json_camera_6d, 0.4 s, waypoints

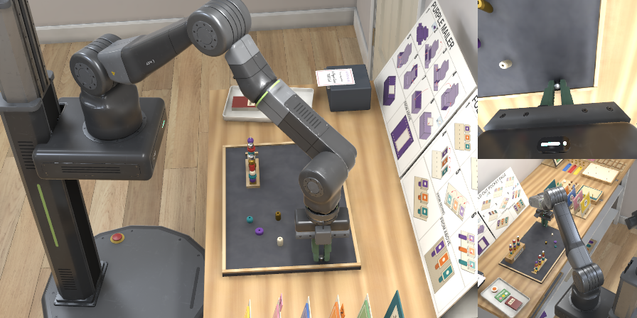R 179 207 1637, 6 76 64, 100 -4 -5, 11. Camera 1244, -6 -77 -64
{"arm": {"position": [0.179, 0.207, 1.637], "rotation": [0.010, -0.643, 0.765, 0.998, -0.039, -0.047], "gripper": 0.011}}

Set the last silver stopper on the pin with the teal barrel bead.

{"arm": {"position": [0.159, 0.140, 1.634], "rotation": [0.110, -0.645, 0.756, 0.992, 0.024, -0.124], "gripper": 0.000}}
